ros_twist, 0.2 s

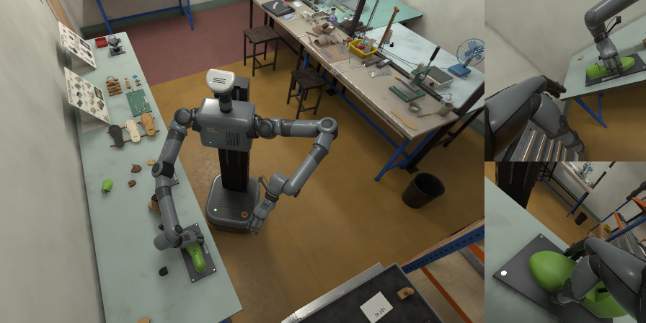R 605 -91 833, 3 -1 -100, -60 80 -3, 74, tips 17 3 124, 28 94 125, 6 94 125, -16 90 121. L 504 232 1014, 16 -7 -98, -89 42 -17, 96, tips 17 13 122, 29 -106 123, 6 -107 125, -18 -107 121. Base. Camera 1005 244 2168, -58 -10 -81, -17 99 0

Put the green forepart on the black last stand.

right_twist: {linear: {x: 0.000, y: 0.000, z: 0.000}, angular: {x: 0.00, y: 0.00, z: 0.00}}
right_gripper: {position: 0.080}
right_thumb: {thumb_x: 0.000, thumb_y: -0.025, thumb_z: -0.001}
right_index: {index_x: 0.001, index_y: 0.021, index_z: -0.001}
right_middle: {middle_x: 0.000, middle_y: 0.025, middle_z: 0.000}
right_ring: {ring_x: -0.003, ring_y: 0.024, ring_z: 0.000}
left_twist: {linear: {x: 0.001, y: 0.001, z: -0.002}, angular: {x: 0.00, y: 0.00, z: 0.00}}
left_gripper: {position: 0.096}
left_thumb: {thumb_x: 0.000, thumb_y: 0.000, thumb_z: 0.000}
left_index: {index_x: 0.000, index_y: 0.000, index_z: 0.000}
left_middle: {middle_x: 0.000, middle_y: 0.000, middle_z: 0.000}
left_ring: {ring_x: 0.000, ring_y: 0.000, ring_z: 0.000}
cmd_vel: {linear: {x: 0.000, y: 0.000}, angular: {z: 0.00}}
